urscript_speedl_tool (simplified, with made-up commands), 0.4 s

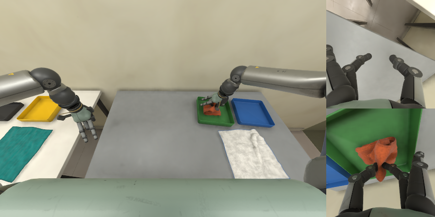R 358 601 479, 8 97 24, -94 -1 34, 3, tips 0 -11 145, 23 83 143, 0 10 147, -23 83 143. L -400 549 301, -1 100 0, -33 0 94, 42, tips 0 30 145, 23 -102 129, 0 -29 147, -23 -103 129. Base. Head 0 53. Camera 694, 0 80 60, 100 0 0

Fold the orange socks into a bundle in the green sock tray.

right: speedl(in_tool([0.023, -0.083, 0.076, 0.08, 0.41, 0.46]), a=5)
right: rq_move(255)
right: set_thumb([0.000, 0.000, 0.000])
right: set_index([0.000, 0.000, 0.000])
right: set_middle([0.000, 0.000, 0.000])
right: set_ring([0.000, 0.000, 0.000])
left: speedl(in_tool([0.000, 0.001, 0.001, 0.00, 0.00, 0.00]), a=5)
left: rq_move(170)
left: set_thumb([0.000, 0.000, 0.000])
left: set_index([0.000, 0.000, 0.000])
left: set_middle([0.000, 0.000, 0.000])
left: set_ring([0.000, 0.000, 0.000])
set_base([0.000, 0.000, 0.000])
set_head([0.00, 0.00])
